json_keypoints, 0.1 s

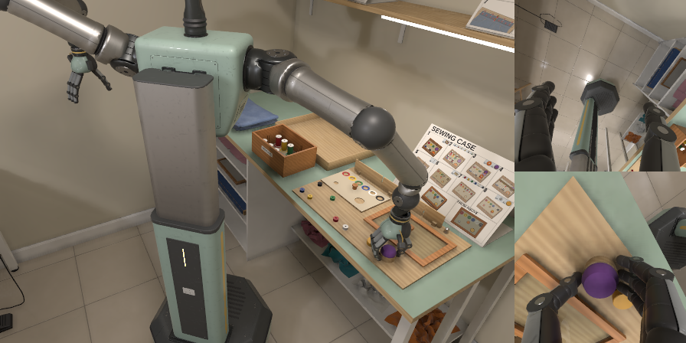R -4 -659 31, 0 0 -100, -20 98 0, 49, tips 0 -34 145, 23 32 147, 0 33 147, -23 32 147. L 197 526 370, 1 0 -100, 90 -43 1, 126, tips 0 76 145, 23 -74 147, 0 -74 147, -23 -74 147. Base. Camera -931 -437 917, 80 20 -56, 26 -97 2
{"right": {"points": [-3.9, -658.7, 150.7, 3.3, -692.6, 30.7, -10.3, -624.5, 30.8], "thumb": [0.0, -34.3, 145.0], "index": [23.0, 31.6, 146.7], "middle": [0.0, 32.8, 147.0], "ring": [-23.0, 31.6, 146.7]}, "left": {"points": [195.9, 525.9, 490.3, 262.6, 494.1, 370.8, 130.8, 557.2, 369.8], "thumb": [0.0, 75.7, 144.9], "index": [23.0, -74.1, 146.5], "middle": [0.0, -74.1, 146.5], "ring": [-23.0, -74.1, 146.5]}, "base": [0.0, 0.0, 0.000]}

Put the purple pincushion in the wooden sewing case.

{"right": {"points": [-4.3, -658.5, 153.5, 1.3, -684.6, 33.5, -9.2, -632.1, 33.5], "thumb": [0.0, -28.8, 144.0], "index": [23.0, 29.9, 146.1], "middle": [0.0, 28.8, 146.0], "ring": [-23.0, 29.8, 146.1]}, "left": {"points": [196.0, 525.8, 490.4, 262.5, 494.0, 370.9, 130.8, 557.0, 370.0]}, "base": [-0.2, 0.0, 0.000]}
